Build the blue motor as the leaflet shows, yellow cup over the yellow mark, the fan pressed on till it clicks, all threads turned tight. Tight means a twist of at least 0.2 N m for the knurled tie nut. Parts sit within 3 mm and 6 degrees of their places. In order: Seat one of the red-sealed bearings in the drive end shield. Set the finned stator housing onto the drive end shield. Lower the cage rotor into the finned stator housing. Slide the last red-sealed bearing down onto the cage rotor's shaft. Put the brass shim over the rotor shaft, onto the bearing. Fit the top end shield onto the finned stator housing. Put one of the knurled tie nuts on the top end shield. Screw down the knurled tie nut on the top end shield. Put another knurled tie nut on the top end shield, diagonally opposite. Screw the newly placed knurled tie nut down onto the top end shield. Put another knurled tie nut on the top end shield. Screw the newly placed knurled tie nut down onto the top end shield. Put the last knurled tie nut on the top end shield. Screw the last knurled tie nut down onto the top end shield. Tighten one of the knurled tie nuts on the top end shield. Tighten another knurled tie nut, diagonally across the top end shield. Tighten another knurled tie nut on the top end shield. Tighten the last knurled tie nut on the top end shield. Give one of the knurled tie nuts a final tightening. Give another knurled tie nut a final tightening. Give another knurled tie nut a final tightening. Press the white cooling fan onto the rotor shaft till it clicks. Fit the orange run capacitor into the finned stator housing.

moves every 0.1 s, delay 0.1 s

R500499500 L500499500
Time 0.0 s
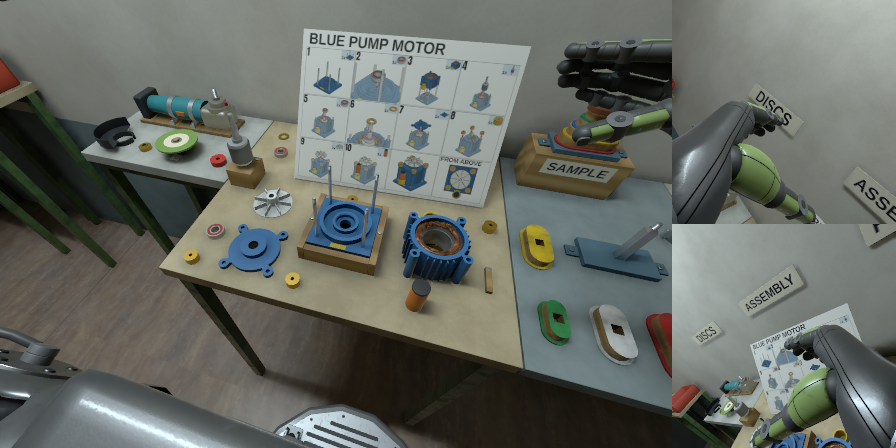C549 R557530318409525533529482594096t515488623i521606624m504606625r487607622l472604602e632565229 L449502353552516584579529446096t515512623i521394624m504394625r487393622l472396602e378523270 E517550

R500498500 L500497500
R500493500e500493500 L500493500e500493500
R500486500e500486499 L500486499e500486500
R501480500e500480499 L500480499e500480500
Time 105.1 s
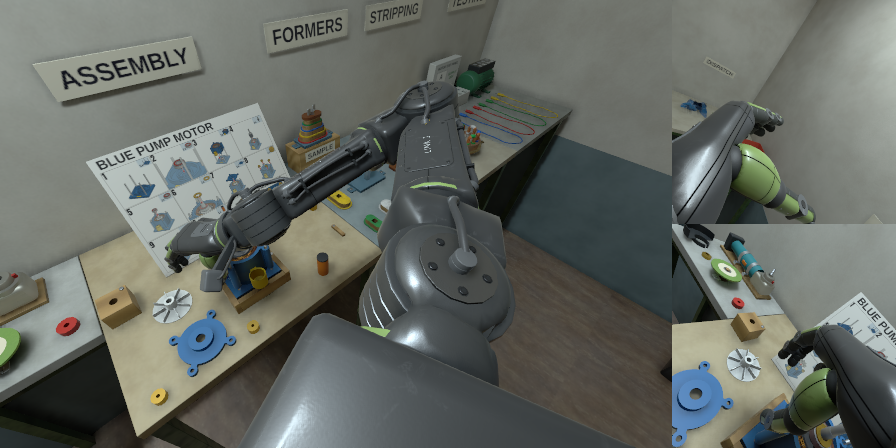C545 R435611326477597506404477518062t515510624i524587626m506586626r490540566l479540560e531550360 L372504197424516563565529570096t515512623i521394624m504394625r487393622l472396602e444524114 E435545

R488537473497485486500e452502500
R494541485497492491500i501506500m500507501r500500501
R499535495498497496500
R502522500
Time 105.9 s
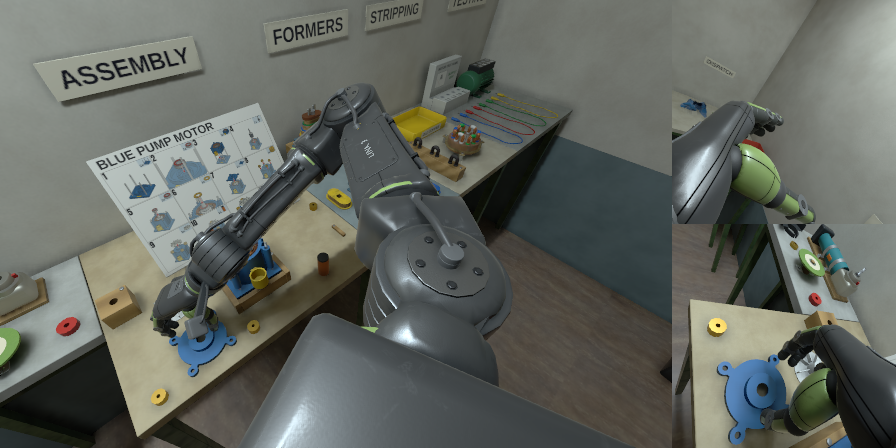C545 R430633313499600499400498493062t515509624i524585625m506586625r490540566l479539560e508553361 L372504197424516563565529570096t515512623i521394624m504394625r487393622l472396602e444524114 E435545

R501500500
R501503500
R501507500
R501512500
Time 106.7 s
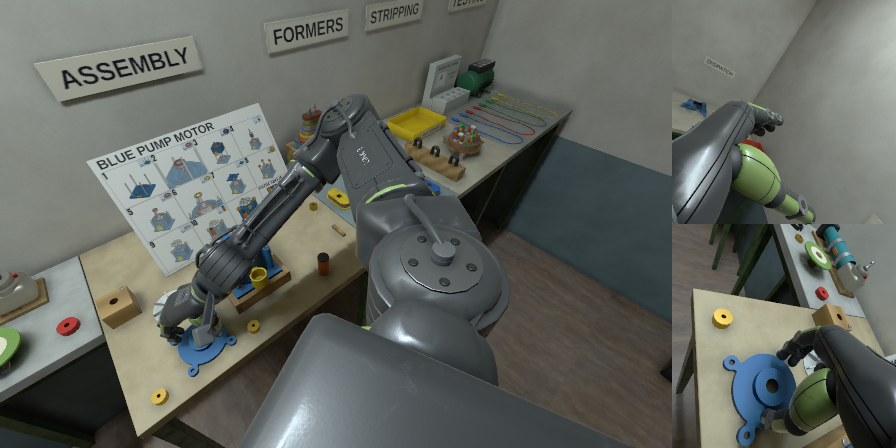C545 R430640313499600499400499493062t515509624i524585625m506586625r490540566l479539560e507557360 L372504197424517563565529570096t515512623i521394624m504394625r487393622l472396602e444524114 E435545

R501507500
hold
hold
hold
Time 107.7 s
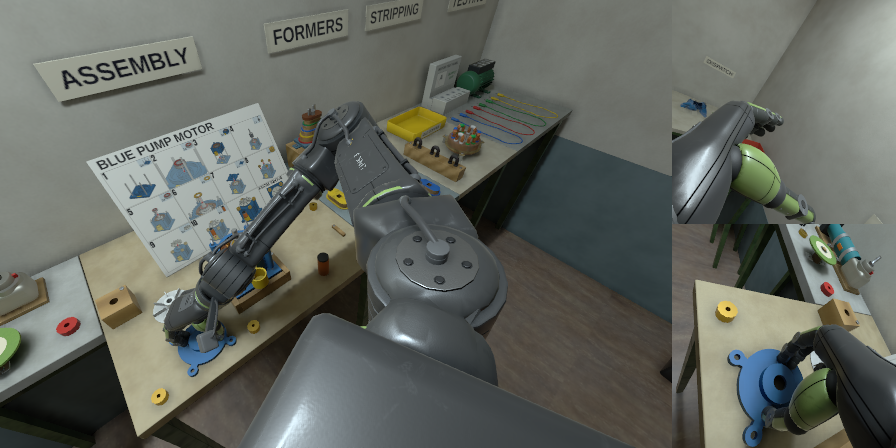C545 R430644313499600500400499493053t515512624i524580625m506580625r490540566l479539560e506559360 L372504197424516563565529570096t515512623i521394624m504394625r487393622l472396602e444524114 E435545

Rt500504500i500495500m500495500
Rt500505500i499500500m500501500
Ri500501500
Rt500505500m500502500
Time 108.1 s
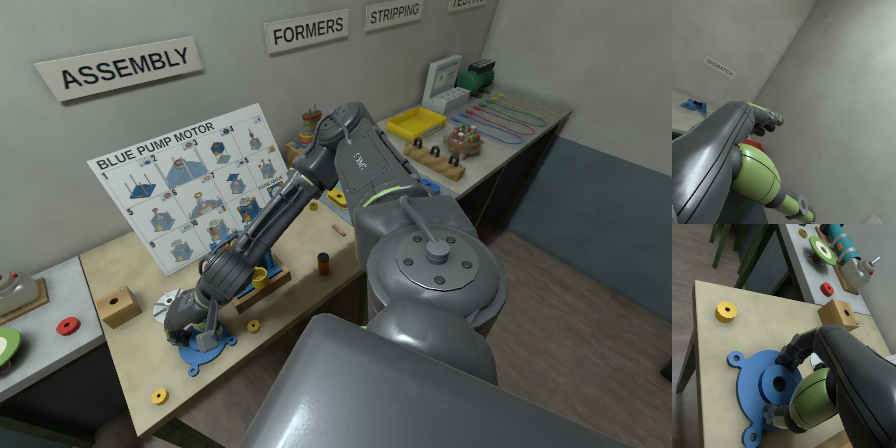C545 R430644313499600499400499493046t515516625i524576626m506577625r490540566l479539560e506559360 L372504197424517563565529570096t515512623i521394624m504394625r487393622l472396602e444524114 E435545

Rt500505500
Rt500505500
Rt500505500
Rt500505500
Rt500505500
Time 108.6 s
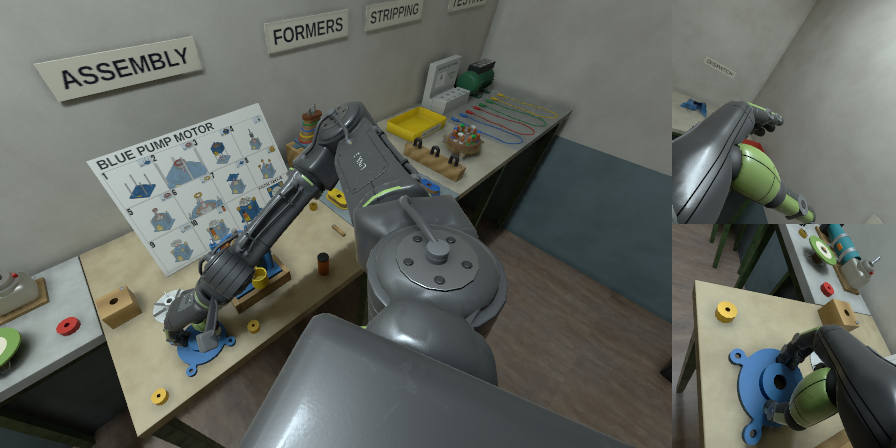C545 R430644313499600499400499493044t515519625i524578626m506578625r490540566l479539560e506559360 L372504197424517563565529570096t515512623i521394624m504394625r487393622l472396602e444524114 E435545

Rt500510498i499494499m500495499r500500499l500500499
Rt502525493i498486498m500487497r500500497l500501498
Rt504539485i498478495m499479493l501500497
Rt504540484i498478495m499479493r500500497l501501497
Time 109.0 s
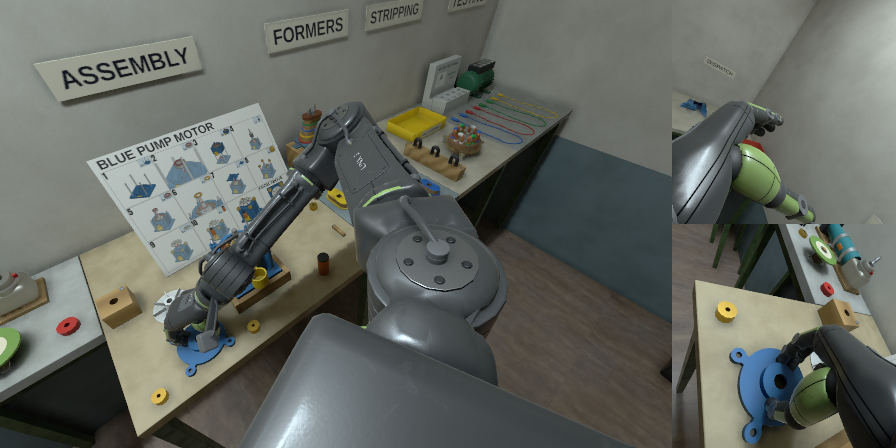C545 R430644313499600500400499493039t516522624i524576625m506577625r490540564l479539558e506559360 L372504197424517563565529570096t515512623i521394624m504394625r487393622l472396602e444524114 E435545

Rt504540484i498477495m500478493r500500497
Rr500500497l501500498
Rr500500497l500500498
Rt504540483i497478494r500500497l500500498
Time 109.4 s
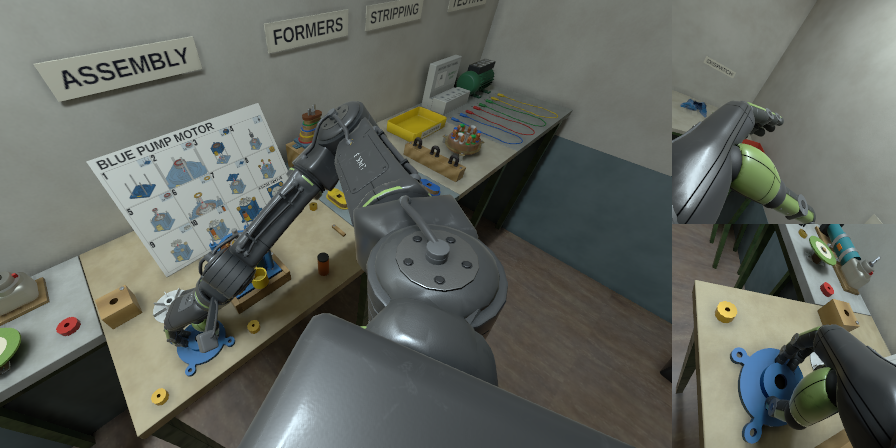C545 R430644313499600500400499493038t516523624i525575626m506577625r490540561l479540555e506559360 L372504197424517563565529570096t515512623i521394624m504394625r487393622l472396602e444524114 E435545

hold
Rr500501497l500501498
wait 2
Rr499501499l500501499
hold
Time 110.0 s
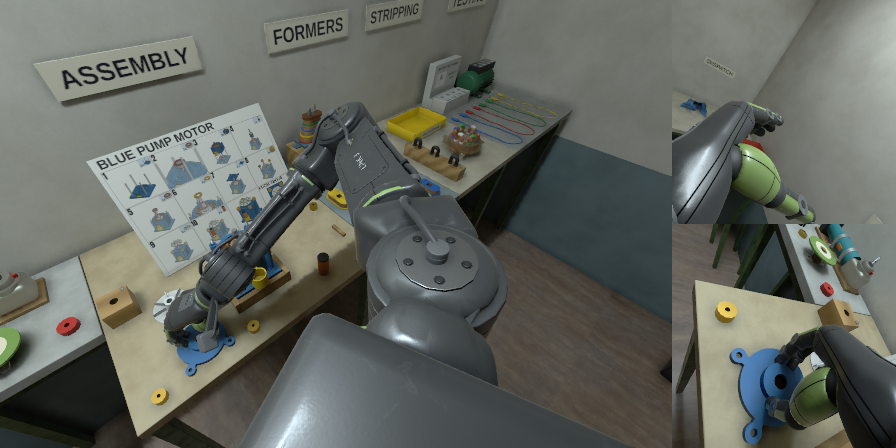C545 R430644313499600500400499493038t515523624i525575625m507577625r490542557l478541552e506559360 L372504197424517563565529570096t515512623i521394624m504394625r487393622l472396602e444524114 E435545

hold
R501492500r500501499l500501499e500492501
R501480500
R500461500t504536486i497480495m499480494r500501499
R500446500t504535487i497481495m499481494
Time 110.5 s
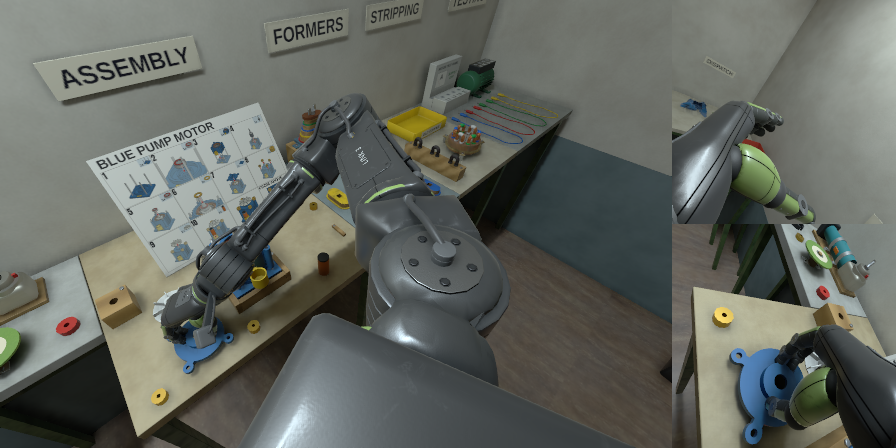C545 R430638313499600499400499493038t515523624i525575625m507577625r490542556l478542551e506556360 L372504197424517563565529570096t515512623i521394624m504394625r487393622l472396602e445524114 E435545

R500439499t504537486m499480494
R501439502t504540483i497478494m500478493e517469500
R505445512
R510454524500501500500
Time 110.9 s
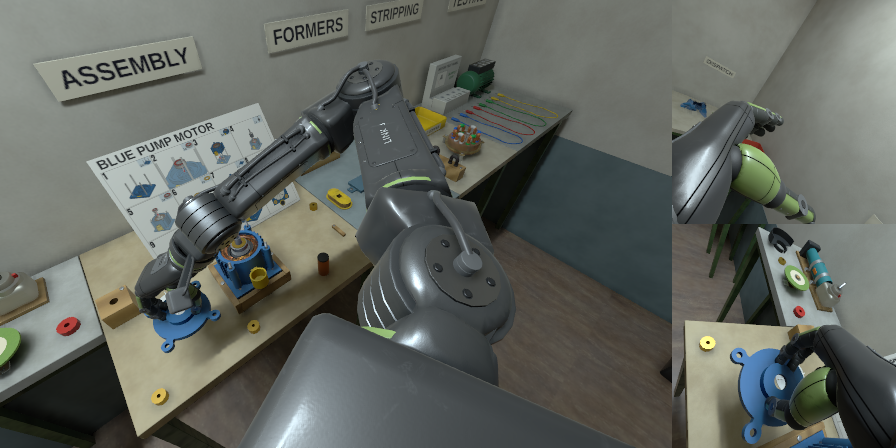C545 R430613314498600500400498493038t516523624i525575625m506577625r490543556l478542551e513545361 L372504197424516563565529570096t515512623i521394624m504394625r487393622l472396602e444524114 E435545

R517466538500502500500
R521475550500503500500
R523479555500503500500
R524482555
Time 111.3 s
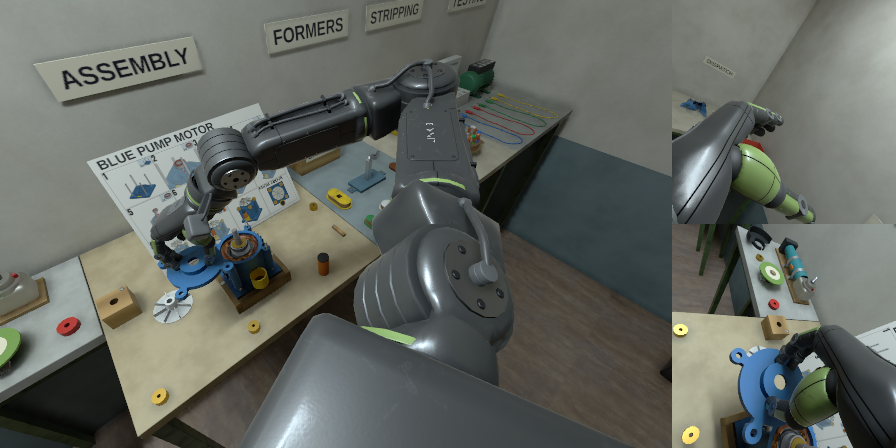C545 R439598335497600500400497497038t515523624i525575625m507577625r490543556l478542551e537546359 L372504197425517564565529570096t515512623i521394624m504394625r487393622l472396602e444524114 E435545

R521490547500502499500
R516499538
R509506524501501500500
R504509511
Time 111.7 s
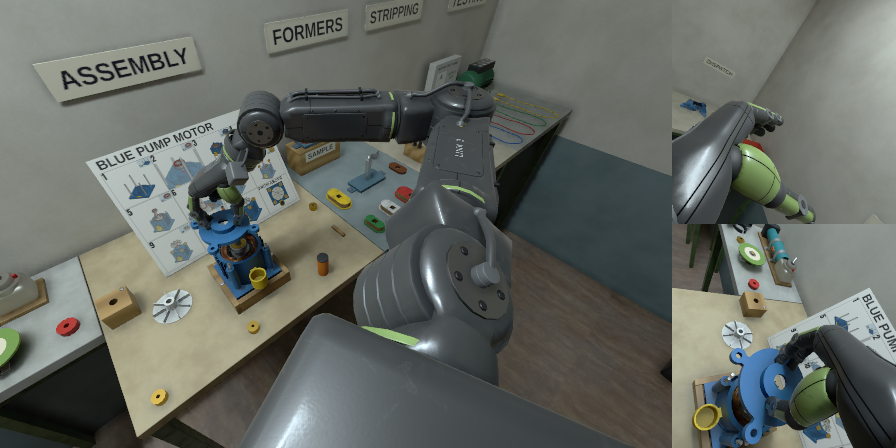C545 R445597352498600499400498499038t515523624i525575625m507577625r490543556l478542551e545550357 L372504197425516563565529570096t515512623i521394624m504394625r487393622l472396602e444524114 E435545

R502507503
hold
hold
hold
hold
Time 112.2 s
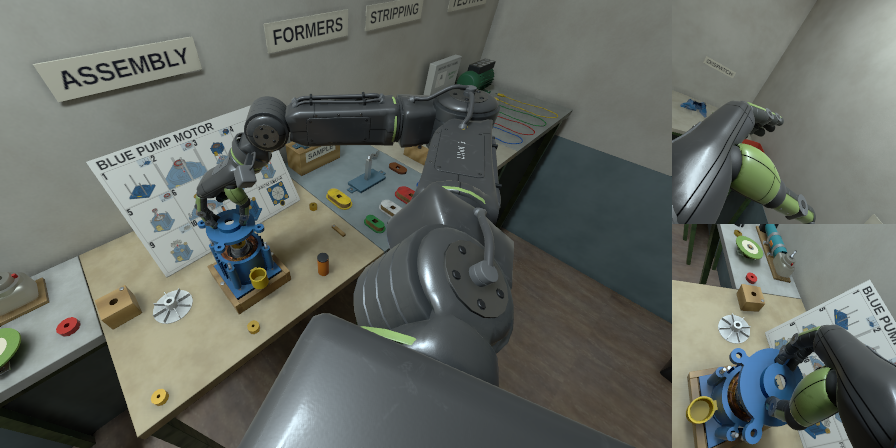C545 R446600353497600500400497500038t515523624i525575625m507577625r490543556l478542551e547552356 L372504197424517563565529570096t515512623i521394624m504394625r487393622l472396602e444524114 E435545

R500498499
R501497498
hold
hold
hold
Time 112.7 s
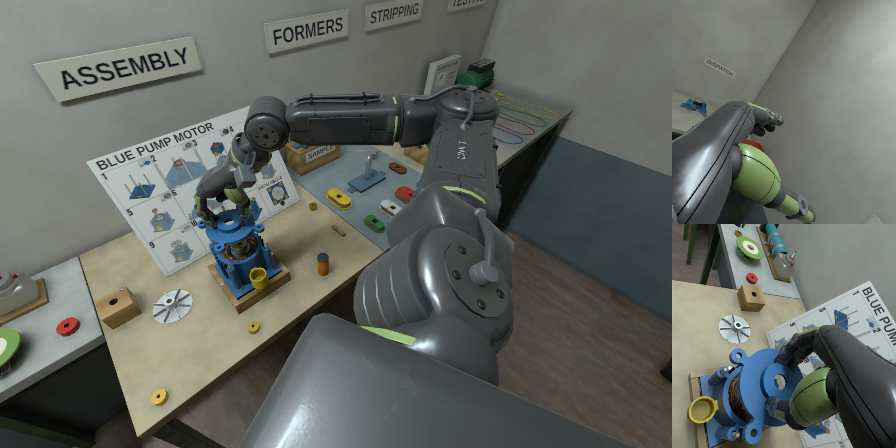C545 R446599353498600500400498500038t515523624i525575625m507577625r490543556l478542551e547552356 L372504197424517563565529570096t515512623i521394624m504394625r487393622l472396602e444524114 E435545

R501502500500499500500t505540483i496478494
R502506500500498500500
R502511500500498500500
R502515499
R501517499
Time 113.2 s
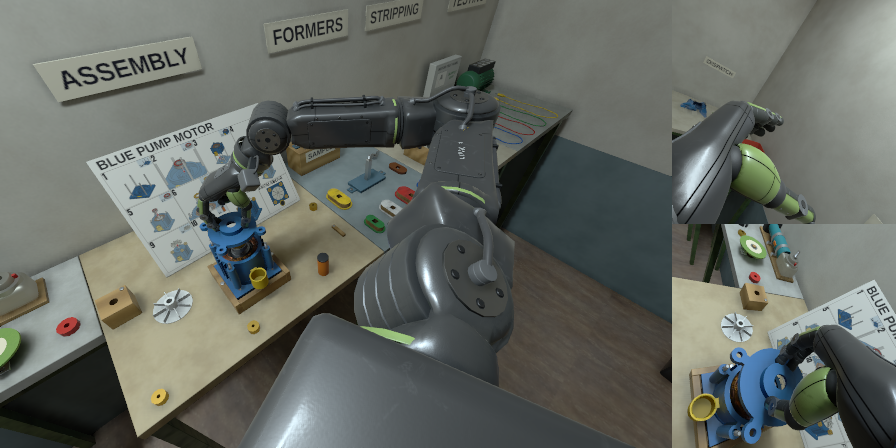C545 R446602353498600500400498497038t516523624i524575625m506577625r490543556l478542551e547552356 L372504197424517563565529570096t515512623i521394624m504394625r487393622l472396602e444524114 E435545

R501516499
R500513500
R500510500
R500509499
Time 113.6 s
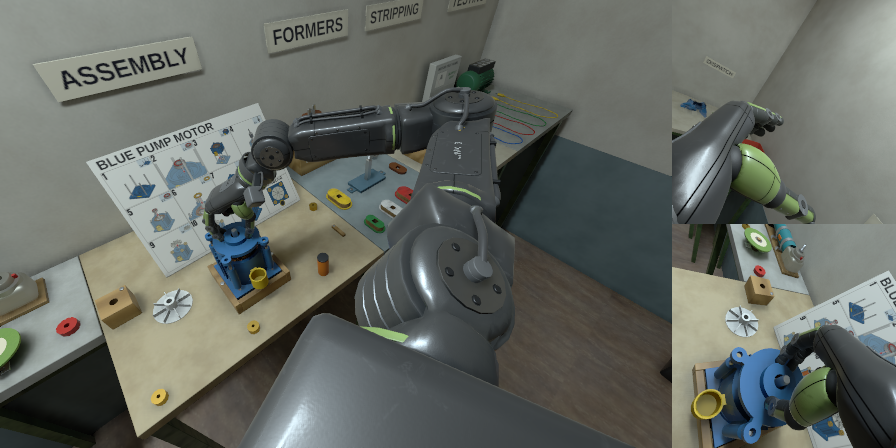C545 R446610353498600500400498497038t516523624i524575625m506577625r490543556l478542551e546552356 L372504197424517563565529570096t515512623i521394624m504394625r487393622l472396602e444524114 E435545

R501509499
R501507500
R500504500
hold
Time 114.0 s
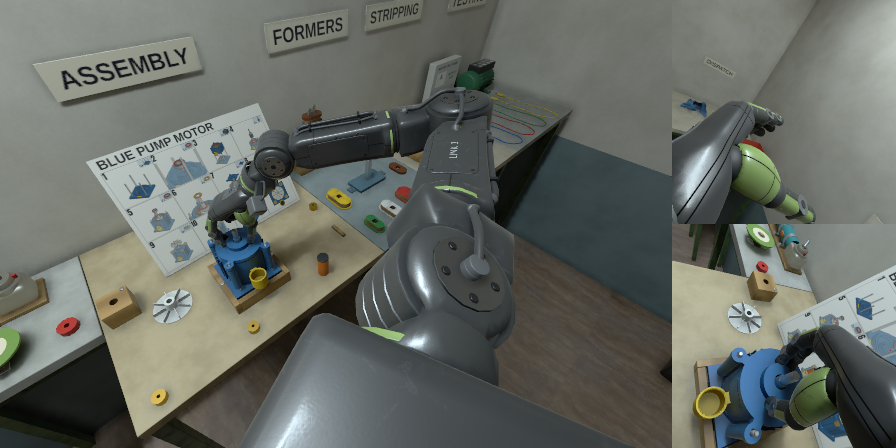C545 R446614353498600500400498497038t516523624i524575625m507577625r490543556l478542551e546552357 L372504197424517563565529570096t515512623i521394624m504394625r487393622l472396602e444524114 E435545

R501500500
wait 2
Rt502522494i498489498m500489497
Rt500501500i500500501m500499500
Rt500498500i500502500m500502500
Rt500496500i500504500m500504500
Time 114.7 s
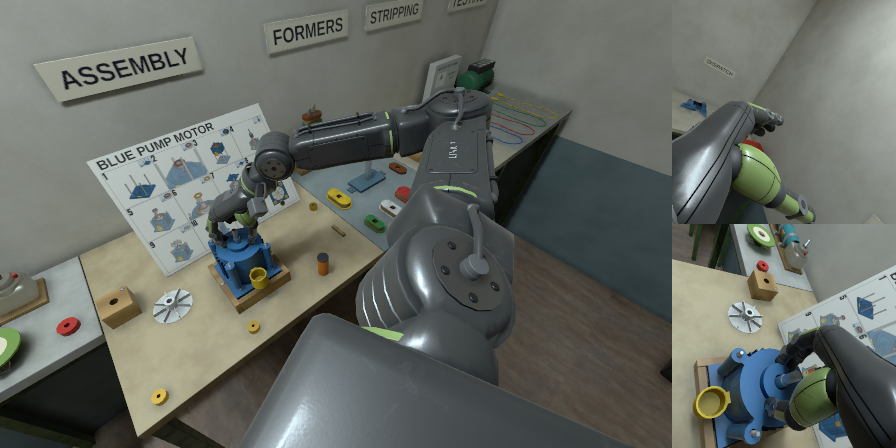C545 R446614354497600500400497497040t516521624i524576626m507577625r490543556l478542551e546552357 L372504197424516563565529570096t515512623i521394624m504394625r487393622l472396602e444524114 E435545

Rt500488499i500509499m500509499r500499502l500499501
Rt500487500i499510500m500509500r500497503l501498505
R500500499t499488500i499504500m500504500r500498506l500499503
R500500499500499500500i499498500m500499500r500499504l501498505
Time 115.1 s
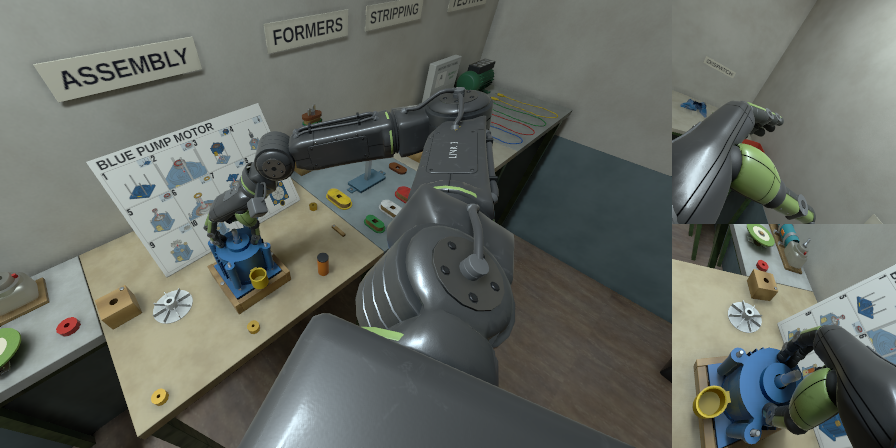C545 R447614354498600500400498497058t516512624i524585625m507585625r490541557l478541552e546552357 L372504197424516563565529570096t515512623i521394624m504394625r487393622l472396602e444524114 E435545

R500496499t499499500i500496500m500496500r500500507l501498505
R501488499500500500500t501519499i500494500m500493499r500500504l501499504
R500482499t503540492i499486499m499484497r500501500l501500500
R500481499t505552482i498477495m499477493r500500497l501500497
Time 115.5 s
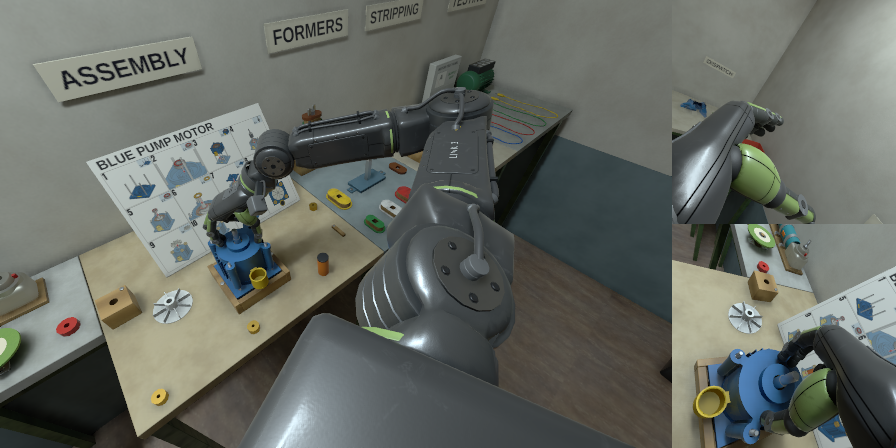C545 R447611353498600500400498497050t515516624i524581626m506581625r490540565l479539559e547552356 L372504197424517563565529570096t515512623i521394624m504394625r487393622l472396602e444524114 E435545

R500484499t499488501i500504500m500504501r500500502l500500501
Rt498469506r500500502l500500502
Rt496459506r500500502l500500502
Rt499484501r500500501l500500501
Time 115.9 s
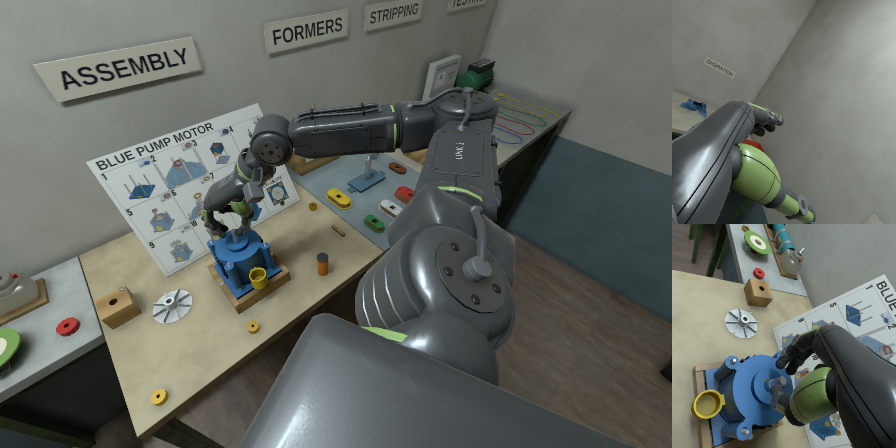C545 R447607353497600500400497497036t516525623i523577625m506577624r490540565l479539559e547552356 L372504197424516563565529570096t515512623i521394624m504394625r487393622l472396602e444524114 E435545

Rt500497500
R501499500t500504500
R501498499t500507500i500494500m500494500
R500491498t500502500i500499500m500499500
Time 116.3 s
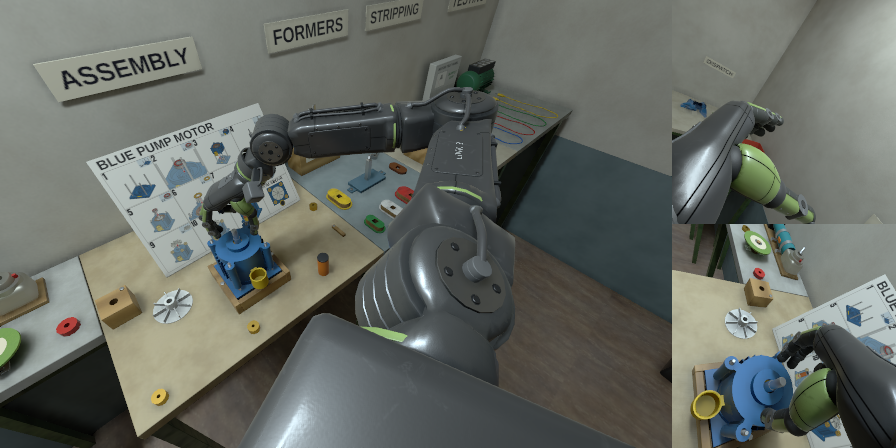C545 R447607353498600500400498497056t515510624i523582625m506582625r490540566l479539559e547552356 L372504197424517563565529570096t515512623i521394624m504394625r487393622l472396602e444524114 E435545

R499484496502500502500t501516498i500492499m500493499r500500499l500500499
R496484485505499506500t500504500i500495500m500496500r500500501l501500500
R492489474508498510500t500504500
R490500469509497513500t500501501i500497501m500496501r500500501l500500501
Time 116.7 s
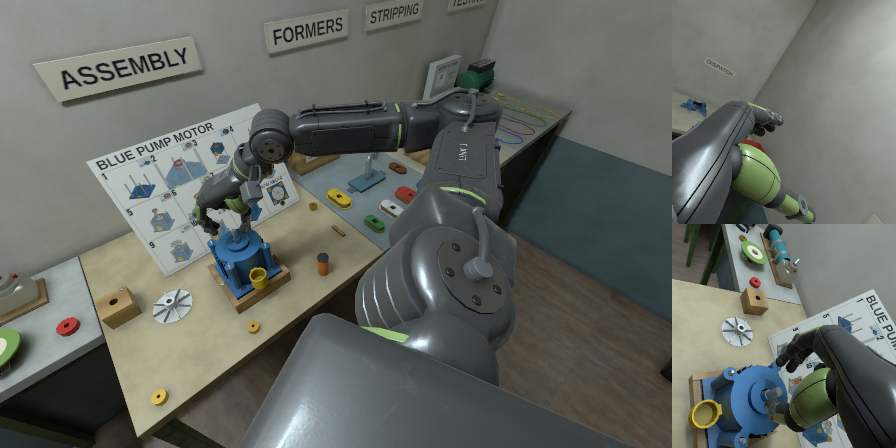C545 R444601347489599507401490495040t515519624i523574625m506575625r490540566l479539559e549553356 L372504197424517563565529570096t515512623i521394624m504394625r487393622l472396602e444524114 E435545

R490510469508497513500t501520496i499491498m500491498r500500499l500500499
R490515468507497513500t500502500i500498500m500498500r499500500l499500500
R488517466506497512500t501516496i500491498m500491498r500500499l500500499
R486520462503496511500t499491502i501504501m500503501r500500501l500500501
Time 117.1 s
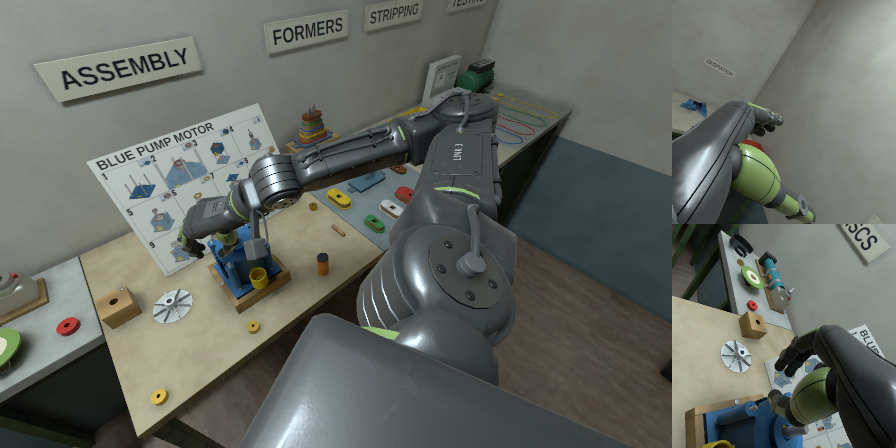C545 R440606336473595516404474490025t516529623i523569625m506570624r490540566l478539559e548553356 L372504197424516563565529570096t515512623i521394624m504394625r487393622l472396602e444524114 E435545

R484522459501495510500e465506511 Le500500501
R481524454498495506500e452512510
R478525449495495501500i500502500
R475525448493495494500
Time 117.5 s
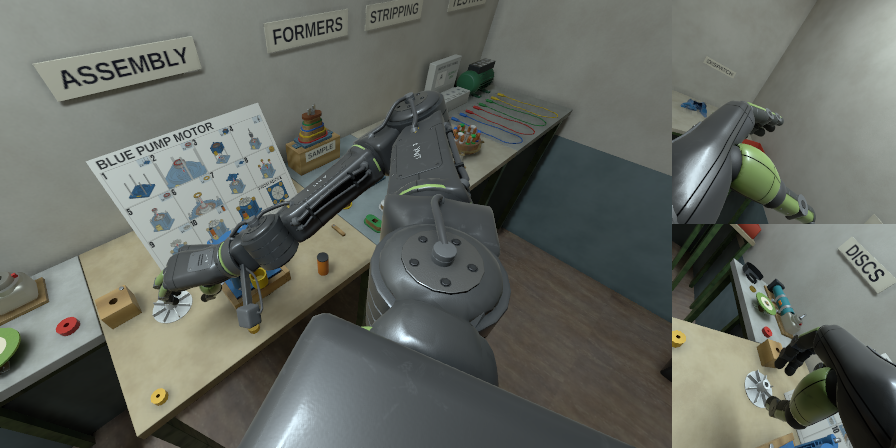C545 R432616316462592513408465483034t515522624i524572625m506571625r490540567l478539560e532555360 L372504197424517563565529570096t515512623i521394624m504394625r487393622l472396602e444524114 E435545

R475527449492495488500
R476527452494495484500e426504491
R479527456495496482500e428498484
R485522468497497486500
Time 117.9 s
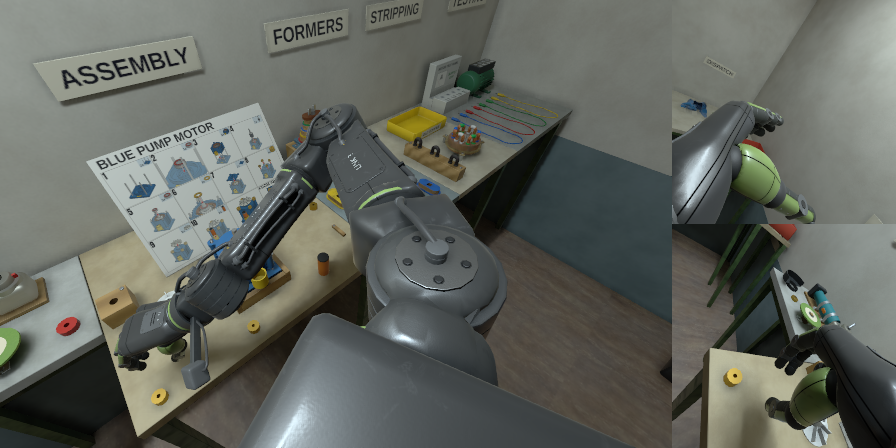C545 R423629294481598501404481479035t515522625i524572625m506572625r490540567l478539560e502560359 L372504197424517563565529570096t515512623i521394624m504394625r487393622l472396602e445524114 E435545

R493515482498498492500
R499508492
R501502498500500499500
R501499501
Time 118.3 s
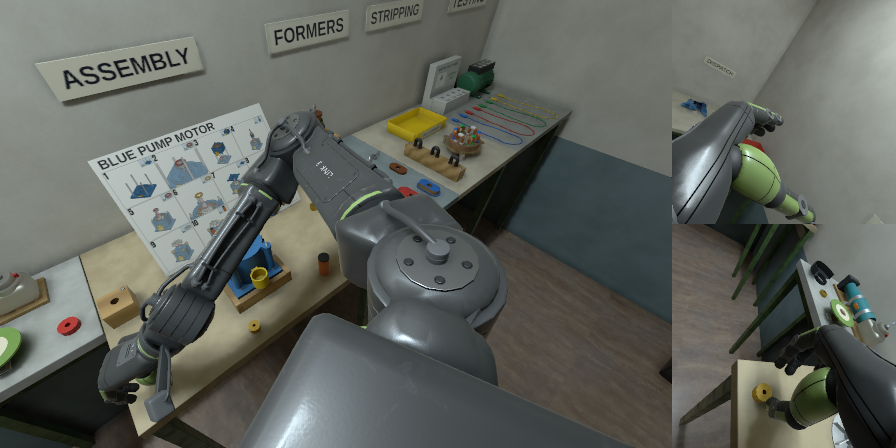C545 R420635287492600498403492477035t515522625i524572625m506572625r490540567l478539560e486560354 L373504197424517563565529570096t515512623i521394624m504394625r487393622l472396602e445524114 E435545

hold
hold
hold
R501499501
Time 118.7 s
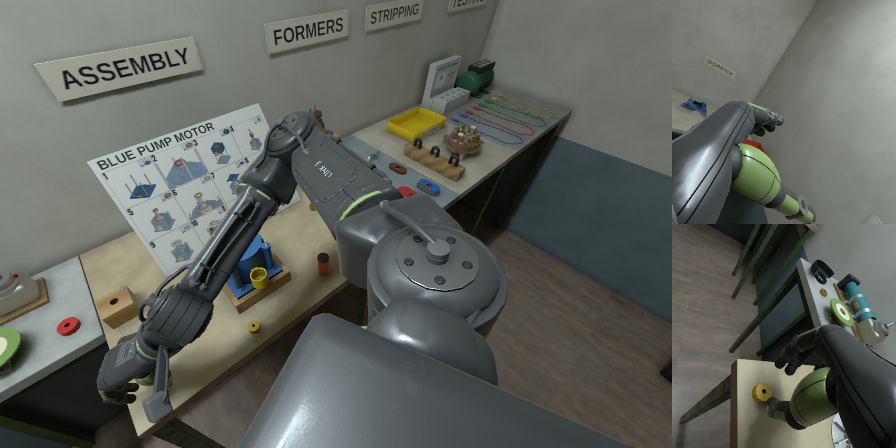C545 R420635287492600498403492477035t515522625i524572625m506572625r490540567l478539560e486560354 L372504197425517563565529570096t515512623i521394624m504394625r487393622l472396602e445524114 E435545

R502499502
hold
hold
hold
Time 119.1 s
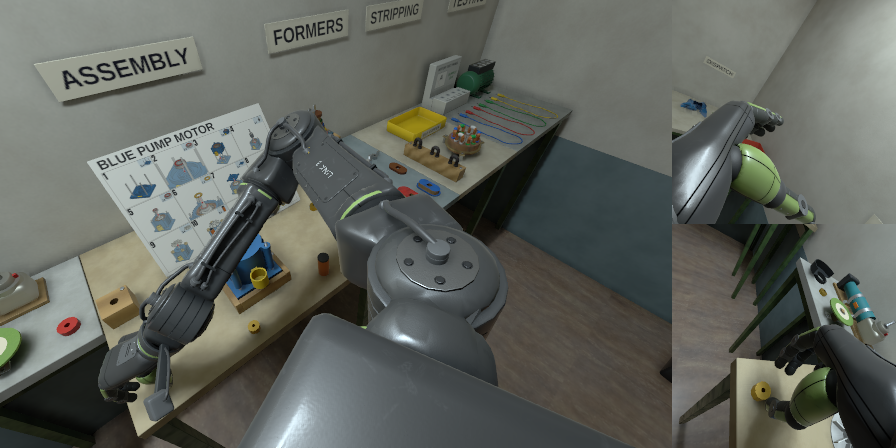C545 R420635287492600498403492477035t515522625i524572625m506572625r490540567l478539560e486560354 L372504197424517563565529570096t515512623i521394624m504394625r487393622l472396602e444524114 E435545

R501504500
R501510500
R501516500
R501520500
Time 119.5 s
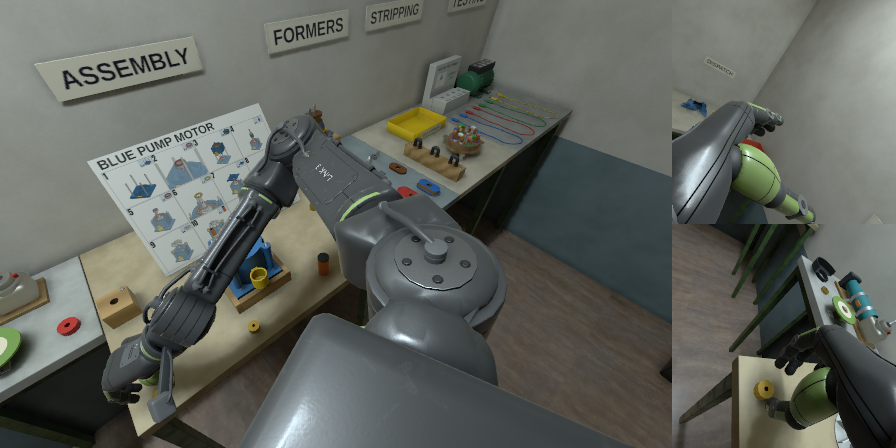C545 R420639287492600498403492477035t515522625i524572625m506572625r490540567l478539560e486563353 L372504197424517563565529570096t515512623i521394624m504394625r487393622l472396602e445524114 E435545

R501518500
R501513500
R501506500
hold
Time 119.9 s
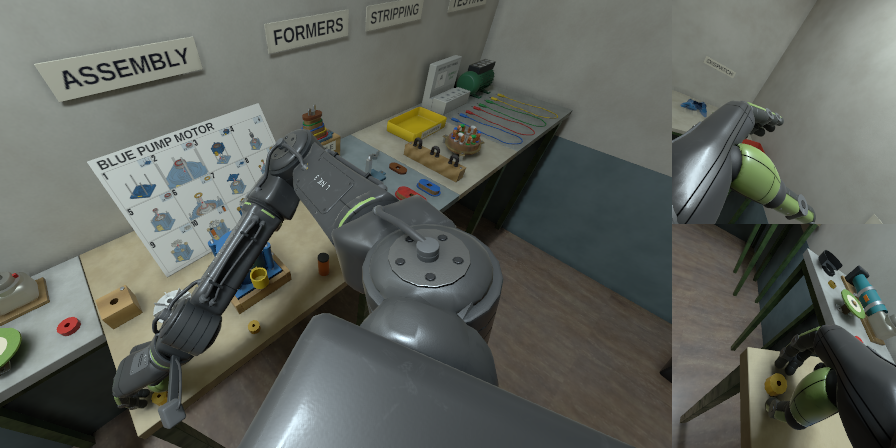C545 R420645287492600498403492477035t515522625i524572625m506572625r490540567l478539560e486567352 L372504197424517563565529570096t515512623i521394624m504394625r487393622l472396602e445524114 E435545

hold
Rt500506500i500496500m500496500
hold
R501500501t500506500i500496500m500496500
Rt500505500i500496500m500496500
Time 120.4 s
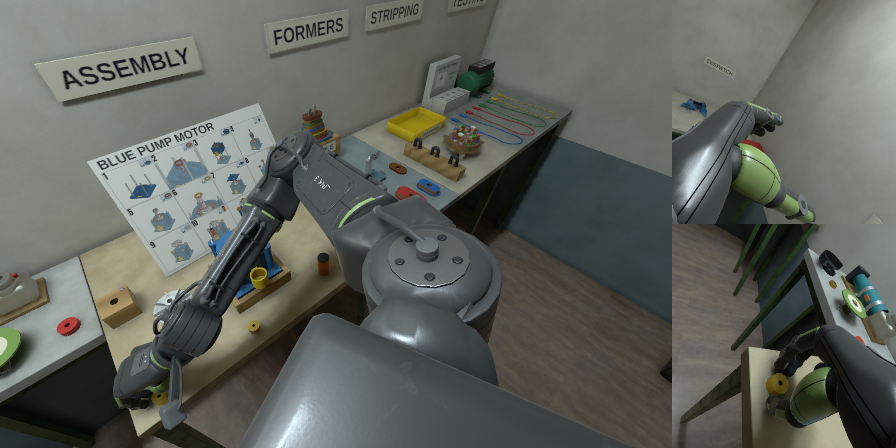C545 R420645287492600498403492477028t515526625i524569625m506569625r490540567l478539560e486568352 L372504197424517563565529570096t515512623i521394624m504394625r487393622l472396602e445524114 E435545

Rt500505500i500496500m500496500
Rt500505500i500496500m500496500
R501499500t500500499i500495500m500495500
Rt501505498i500498499m500498499r500500499l500500499
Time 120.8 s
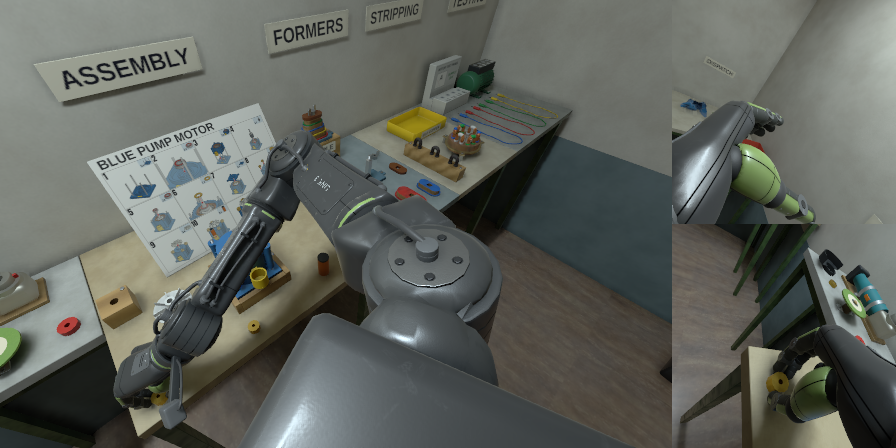C545 R420646287492600498403492477020t515530625i524565626m506565625r490540567l478539560e486568352 L372504197424517563565529570096t515512623i521394624m504394625r487393622l472396602e444524114 E435545

Rt501514496i499495498m500496498r500500497l501500498
Rt502523493i499493498m500494497l501500497
Rt502522492i498491497m500492496r500500497
Rt502520493i498490497m499490496r500500497l501500497
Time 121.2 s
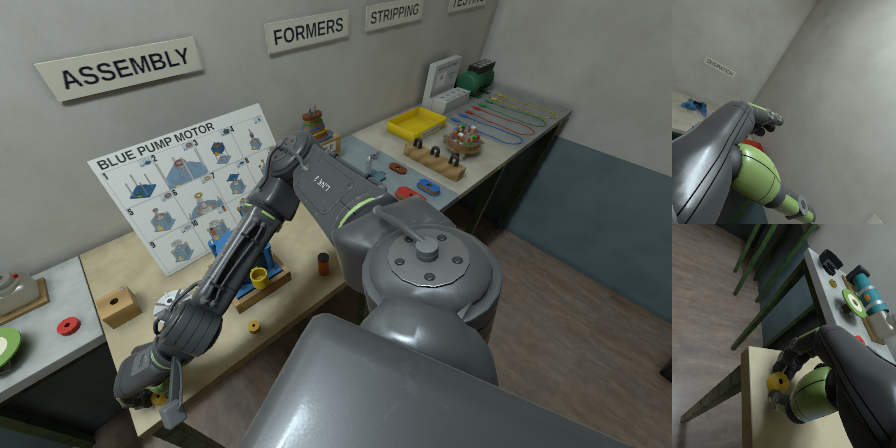C545 R420646287492600498403492477017t515532624i524565625m506564625r490540564l479539558e486568352 L372504197424517563565529570096t515512623i521394624m504394625r487393622l472396602e445524114 E435545

Ri498488497r500500497
Rr500500497l501500498
Rt501519493r500500497l500500498
hold
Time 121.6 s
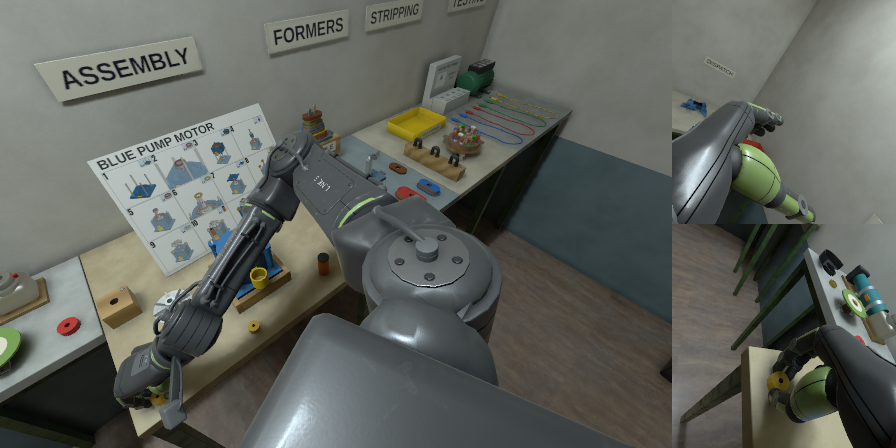C545 R420646287492600498403492477016t516533624i524565626m505564625r490540561l479539555e486568352 L372504197424517563565529570096t515512623i521394624m504394625r487393622l472396602e445524114 E435545

Ri498489496r500501497l500500498
hold
hold
Rr499501499l500501499
hold
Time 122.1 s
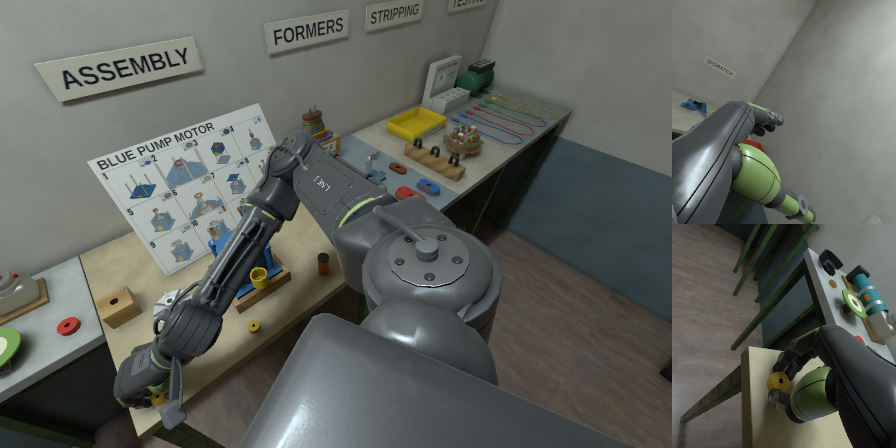C545 R420646287492600498403492477016t516533624i523564625m505564625r490541557l479540552e486568352 L372504197424517563565529570096t515512623i521394624m504394625r487393622l472396602e445524114 E435545

hold
Rt500519494r500501499l500501499
Re507510501
Re513519501
Rt501520493r500502499l500501499e515522500
Re514521499
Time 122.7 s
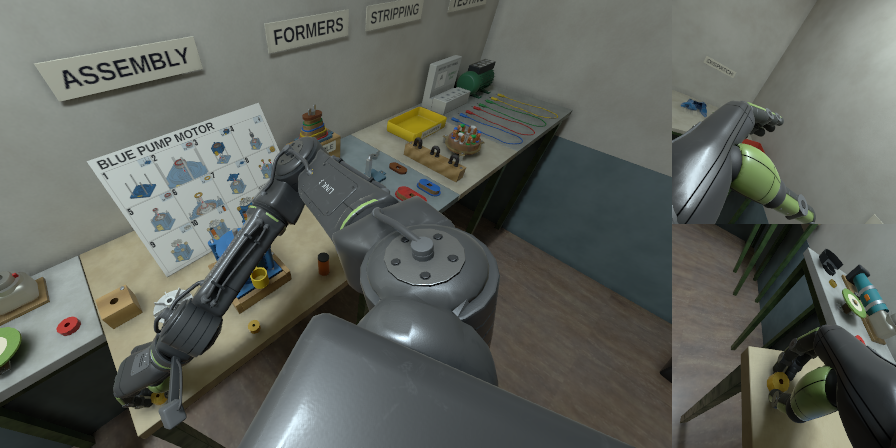C545 R420645287492600498403492477016t515532624i523564625m505563625r490542556l478541551e489572353 L372504197425517563565529570096t515512623i521394624m504394625r487393622l472396602e445524114 E435545

Re513520498
R502496502500497500500e511509501
R504490505500492500500e508493505
R506485511501485500500
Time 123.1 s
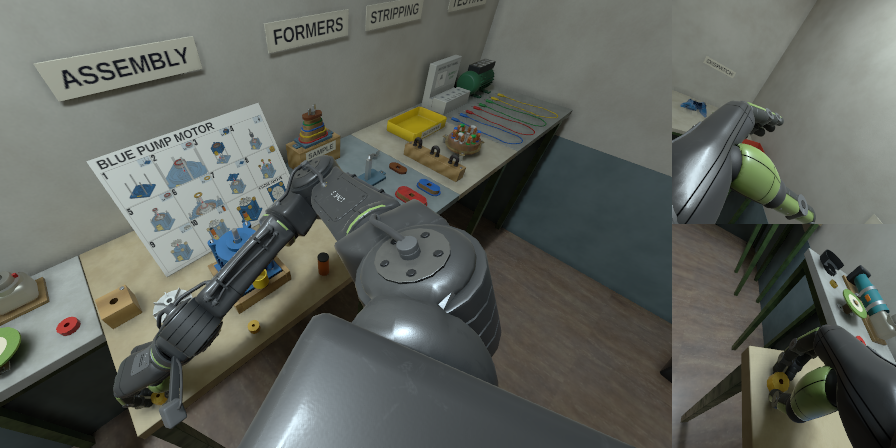C545 R420645288492600498403492476016t515532624i523564625m505563625r490543556l478542550e494579352 L372504197425517563565529570096t515512623i521394624m504394625r487393622l472396602e445524114 E435545

R509482516501477499500
R511481519501473499500
R510482519501475499500
R509486517501478499500
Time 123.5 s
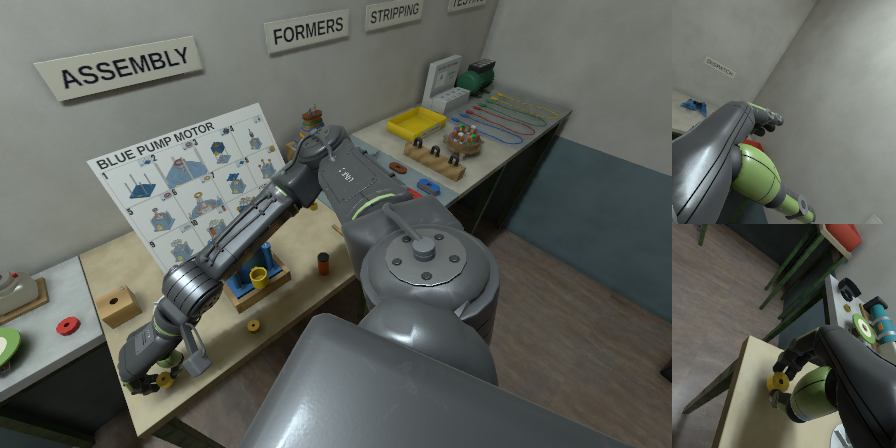C545 R423638294493600498415493447016t515532624i523564625m505563625r490543556l478542550e498565357 L372504197424517563565529570096t515512623i521394624m504394625r487393622l472396602e445524114 E435545

R508487515501480499500e505479503
R507488514500480499500e511499503
R508488514500479499500e512511502
R511485519501472499500e512518501
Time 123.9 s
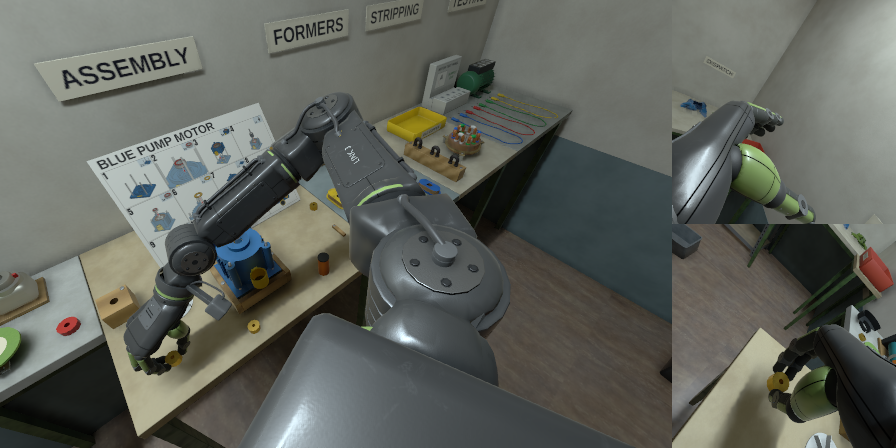C545 R426632301495600498435495424016t515532624i523564625m505563625r490543556l478542550e500556359 L372504197424517563565529570096t515512623i521394624m504394625r487393622l472396602e445524114 E435545

R514480524501465499500e507514500
R516477528500459499500e497504499
R517474531500455499500e488496498
R518472532500452499500e482492497
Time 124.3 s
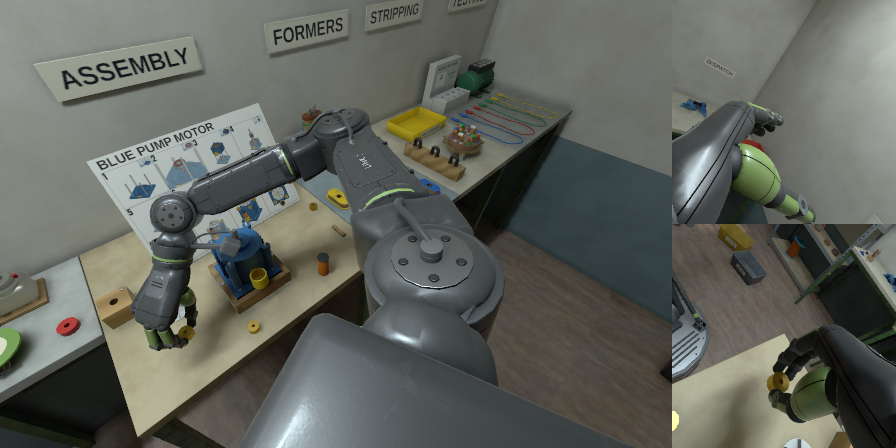C545 R431625311497600498478497402016t515532624i523564625m505563625r490543556l478542550e503561359 L372504197424517563565529570096t515512623i521394624m504394625r487393622l472396602e444524114 E435545

R518472533500451498500e477489495
R518472534500451498500e475486494
R517472535500452498500e477483494
R516478533500454497500e481484495
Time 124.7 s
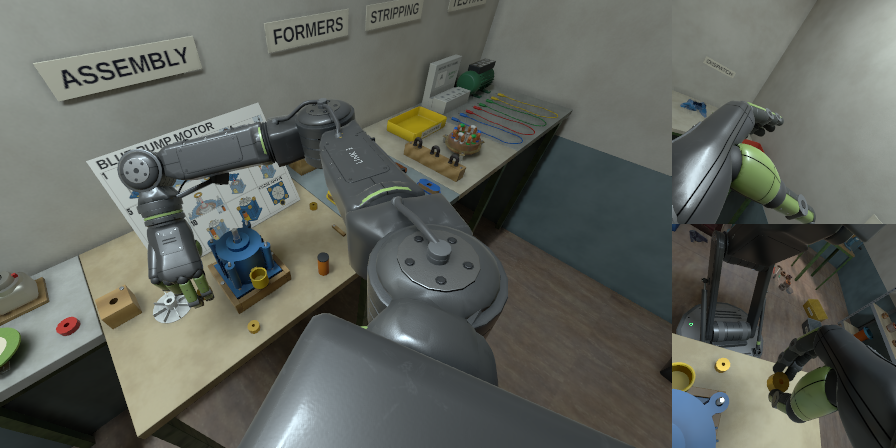C545 R439613325499600496548497412016t515532624i523564625m505563625r490543556l478542550e496556358 L373504197424516563565529570096t515512623i521394624m504394625r487393622l472396602e445524114 E435545

R515486528499460497500e484481494
R511495521499470497500e490486496
R507504513500483498500e493494497
R503508506501492499500e496497498
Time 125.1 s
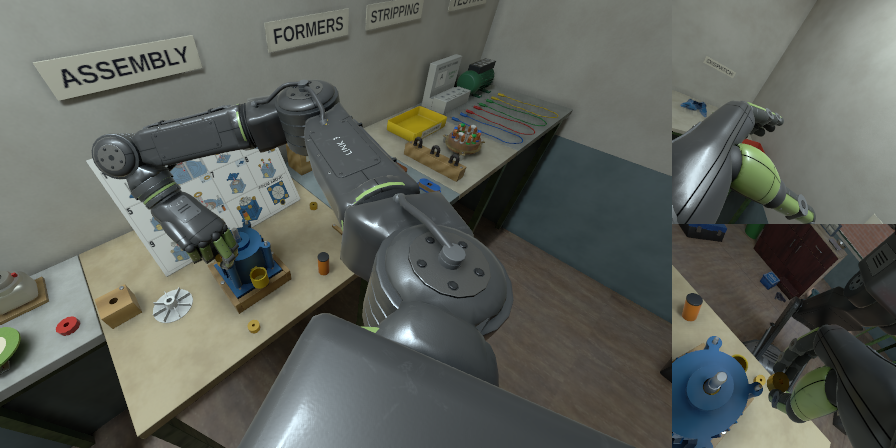C545 R445608337505600495590493456016t515532624i523564625m505563625r490543556l478542550e490550356 L373504197424516563565529570096t515512623i521394624m504394625r487393622l472396602e444525114 E435545

R502506502501497499500t500520493m501491497
hold
hold
hold
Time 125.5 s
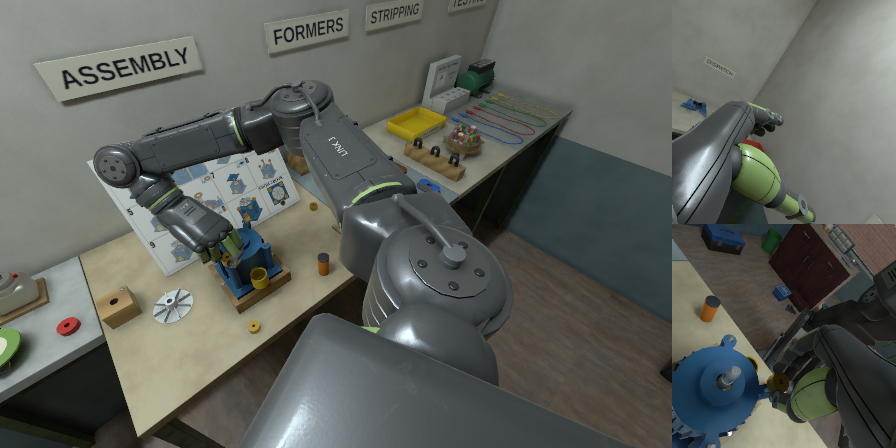C545 R445610338506600496591493460017t514532624i523564625m506564625r490543556l478542550e489549355 L373504197424517563565529570096t515512623i521394624m504394625r487393622l472396602e445524114 E435545

hold
R500500501
R500501501500500501500
R500503501
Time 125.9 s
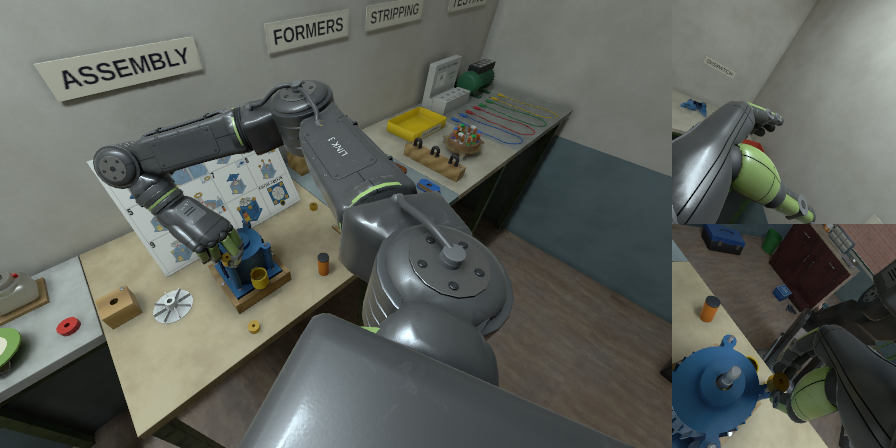C545 R445610338506600496591493460017t513532624i523564625m507564625r490543556l478542550e489549355 L373504197424517563565529570096t515512623i521394624m504394625r487393622l472396602e445524114 E435545

R500504501500500501500t503519494m499490496
R500505500
R500505500
R501503500
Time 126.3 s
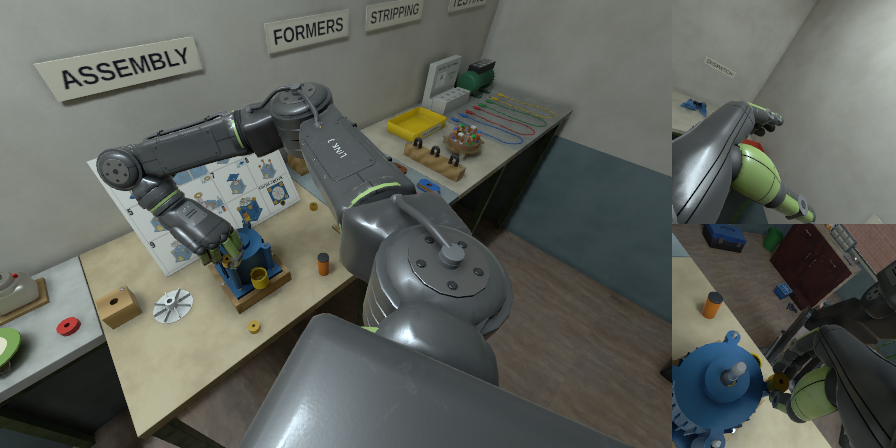C545 R445612339505600496591494460017t514532624i523564625m506564625r490543556l478542550e489550355 L373504197424517563565529570096t515512623i521394624m504394625r487393622l472396602e445524114 E435545

R501502500
hold
hold
R501499500500512500500
